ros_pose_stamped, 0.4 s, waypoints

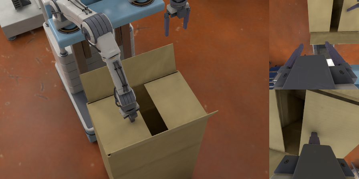R 718 -97 805, -11 11 -99, 9 -99 -12, 0. L 575 199 1114, 0 0 -100, 0 -100 0, 80. Camera 1426 -381 2109, -53 23 -81, 45 89 -4
right_pose: {position: {x: 0.7179, y: -0.0972, z: 0.8053}, orientation: {x: -0.996, y: -0.046, z: 0.050, w: 0.059}}
right_gripper: {position: 0.0000}
left_pose: {position: {x: 0.5751, y: 0.1991, z: 1.1138}, orientation: {x: -1.000, y: 0.000, z: 0.000, w: 0.000}}
left_gripper: {position: 0.0800}

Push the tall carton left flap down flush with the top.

right_pose: {position: {x: 0.7426, y: -0.0967, z: 0.8278}, orientation: {x: -0.996, y: -0.053, z: 0.029, w: 0.061}}
left_pose: {position: {x: 0.5586, y: 0.1818, z: 1.0955}, orientation: {x: -1.000, y: 0.022, z: 0.015, w: 0.011}}
left_gripper: {position: 0.0458}
